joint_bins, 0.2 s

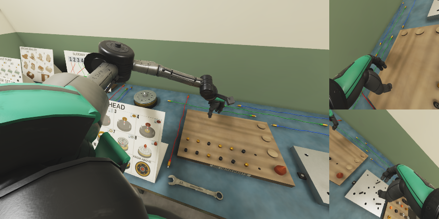R joints 70 47 -40 76 73 -81 -12, 602 -301 307, 1 0 -100, 87 50 1, 31, tips 15 23 124, 24 70 125, 6 70 125, -10 40 66, -21 39 60. L joints 97 47 -115 90 66 -39 49, 586 196 116, 0 -2 -100, -98 18 0, 50, tips 15 -14 124, 23 -79 126, 6 -80 125, -10 -40 66, -22 -39 60. Torso joints 371. Base. Head 43 40. Camera 72 58 557, 54 52 -66, 69 -73 -2

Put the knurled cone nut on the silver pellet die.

128 128 128 128 128 128 128 83 128 128 128 128 128 128 128 128 128 128 128 128 128 128 128 122 106 134 121 133 130 117 133 128 128 128 128 128 128 128 128 128 128 128 128 128 128 128 129 128 128 128 128 128
